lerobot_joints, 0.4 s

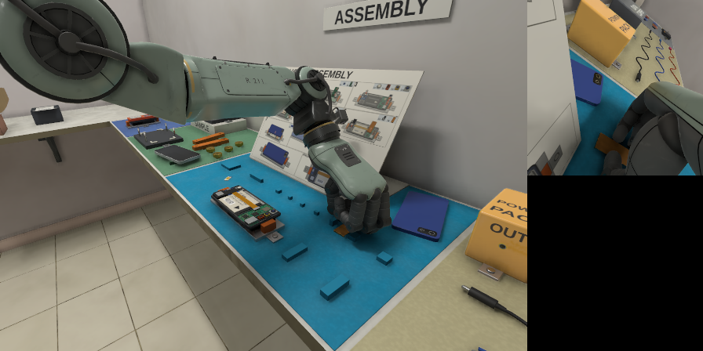R joints -19 28 55 -37 -87 98, 654 66 0, 0 0 -100, 25 -97 0, 6, tips 22 36 129, 24 71 131, 8 53 89, -13 49 80. Torso joints 782. Camera 374 -263 301, 29 86 -43, 94 -34 -4
{"j1.pos": -18.9, "j2.pos": 27.7, "j3.pos": 54.6, "j4.pos": -37.0, "j5.pos": -86.6, "j6.pos": 98.2, "grip.pos": 5, "thumb_x.pos": 22.2, "thumb_y.pos": 36.5, "thumb_z.pos": 129.2, "index_x.pos": 24.0, "index_y.pos": 71.1, "index_z.pos": 131.3, "middle_x.pos": 8.2, "middle_y.pos": 52.6, "middle_z.pos": 89.2, "ring_x.pos": -13.5, "ring_y.pos": 48.7, "ring_z.pos": 79.6, "t1.pos": 781.7}

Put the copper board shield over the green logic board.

{"j1.pos": -18.9, "j2.pos": 27.3, "j3.pos": 56.3, "j4.pos": -36.9, "j5.pos": -87.6, "j6.pos": 97.3, "grip.pos": 2, "thumb_x.pos": 22.2, "thumb_y.pos": 39.7, "thumb_z.pos": 127.2, "index_x.pos": 24.1, "index_y.pos": 68.2, "index_z.pos": 129.3, "middle_x.pos": 8.2, "middle_y.pos": 52.6, "middle_z.pos": 85.2, "ring_x.pos": -13.5, "ring_y.pos": 48.7, "ring_z.pos": 75.6, "t1.pos": 781.7}
